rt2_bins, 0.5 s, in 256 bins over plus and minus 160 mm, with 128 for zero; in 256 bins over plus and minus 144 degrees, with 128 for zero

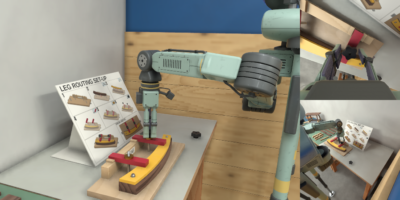R 534 262 101, 0 0 -100, 62 -78 0, 49. Base. Camera 58 1019 424, 52 -82 -23, -84 -54 2

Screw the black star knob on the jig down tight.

0 128 128 128 128 128 180 193 128 128 128
